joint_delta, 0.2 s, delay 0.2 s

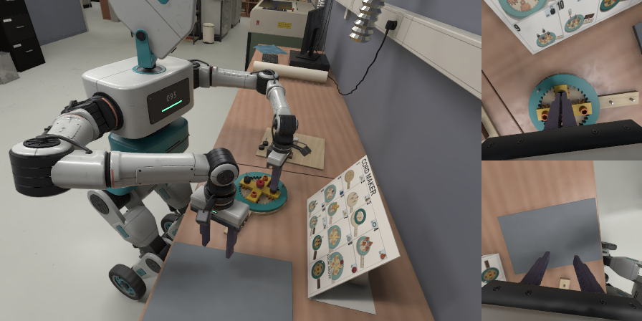R joints 112 48 -113 96 -76 83 135, 484 -262 140, 0 0 -100, -100 1 0, 60. L joints 90 27 -95 86 -90 85 -121, 506 117 73, 0 0 -100, -1 -100 0, 3. Torso joints 243. Base. Camera 690 -639 730, -32 74 -59, 89 45 8

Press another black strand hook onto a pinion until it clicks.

R499498500496501500498500 L486499494495490487498497 B500500500
